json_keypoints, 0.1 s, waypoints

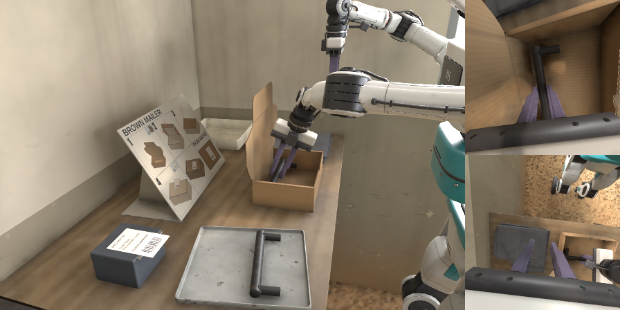R 430 -286 276, 0 0 -100, 0 100 0, 40. L 563 -41 50, 35 2 -94, -93 -3 -35, 21. Base. Camera 328 921 537, 34 -85 -39, -93 -36 -5
{"right": {"points": [429.8, -285.5, 396.3, 430.0, -315.6, 276.3, 430.0, -255.8, 276.3]}, "left": {"points": [521.1, -42.9, 162.3, 544.2, -41.6, 42.8, 582.8, -40.2, 57.4]}, "base": [0.0, 0.0, 0.000]}

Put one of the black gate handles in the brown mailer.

{"right": {"points": [429.8, -285.2, 396.6, 429.8, -315.1, 276.6, 429.8, -255.3, 276.6]}, "left": {"points": [531.8, -42.2, 134.5, 550.2, -41.3, 12.9, 599.8, -39.6, 32.1]}, "base": [0.2, 0.0, 0.000]}
